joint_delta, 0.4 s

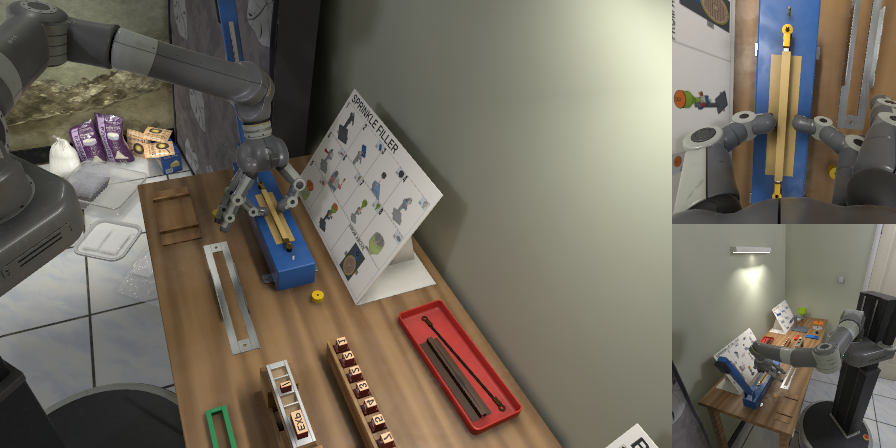R joints -41 93 -74 102 51 77 144, 526 -182 82, -22 -34 -92, -78 63 -4, 20, tips 0 -23 158, 30 114 165, 0 20 160, -30 116 163. Torso joints 862. Base. Camera -217 -700 868, 67 32 -67, 48 -88 6

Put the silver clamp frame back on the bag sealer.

R500497498502497501499501t500500500i500510492m500501500r500508494 B500500500
